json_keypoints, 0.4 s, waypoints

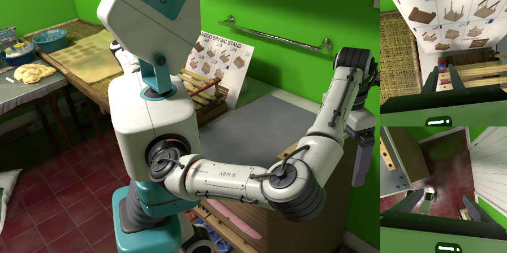R 439 -300 318, 0 0 -100, 0 -100 0, 128. L 255 762 221, 14 7 -99, 45 -90 0, 33. Base. Camera 1 -882 923, 13 82 -56, 96 -24 -13
{"right": {"points": [438.9, -300.5, 438.5, 438.9, -226.5, 318.5, 438.8, -374.5, 318.5]}, "left": {"points": [237.3, 753.4, 339.4, 266.4, 738.0, 221.0, 242.7, 785.5, 220.8]}, "base": [0.0, 0.0, 0.000]}

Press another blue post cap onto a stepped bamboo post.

{"right": {"points": [439.0, -300.7, 438.6, 439.0, -226.6, 318.6, 438.9, -374.6, 318.5]}, "left": {"points": [260.2, 605.5, 348.6, 286.6, 585.7, 229.6, 261.4, 638.0, 229.4]}}
